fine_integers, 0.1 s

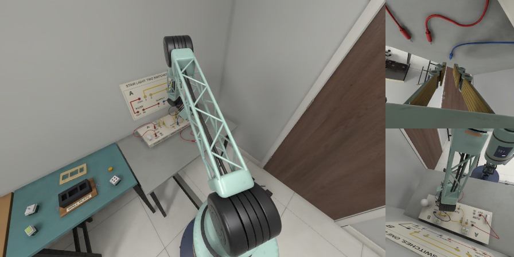R 600 -450 875, -68 -39 -62, 50 -87 0, 26. Base. Camera 43 156 1631, 55 -47 -69, -65 -76 0
59952,-44997,87545,25535,6754,-12326,2617,0,0,0

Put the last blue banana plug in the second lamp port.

59464,-45106,86045,25540,6743,-12453,2615,2,-4,0
